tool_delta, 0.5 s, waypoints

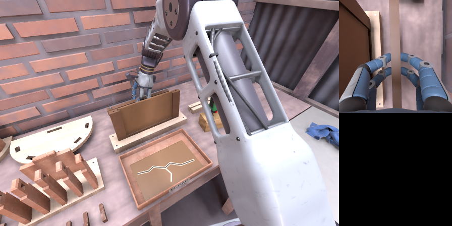R -147 451 606, -30 94 -16, -50 -1 86, 13, tips 18 -14 146, 18 16 147, -18 16 146, -18 -14 146. Base. Head -12 41. Camera 581, 0 66 75, 100 0 0

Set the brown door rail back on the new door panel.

R533438403500500500487t500527485i500461476m500463479r500537477 E501500
